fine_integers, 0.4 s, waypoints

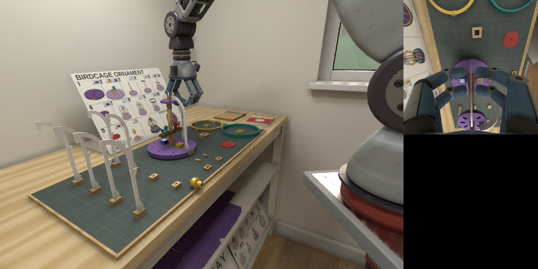R 663 -455 951, -1 0 -100, -80 61 0, 14, tips 19 -15 131, 18 15 131, -18 15 130, -18 -15 130. Base. Camera 641 311 1105, -4 -94 -33, -100 5 -2
66341,-45523,95055,13936,-28094,-20,1434,1850,-1537,13083,1842,1497,13072,-1842,1506,13030,-1842,-1505,13037,0,0,0

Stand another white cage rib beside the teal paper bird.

65444,-46690,98466,15872,-27046,-14,1452,1850,-1529,13083,1842,1531,13069,-1842,1519,13023,-1842,-1518,13029,-2,-7,0
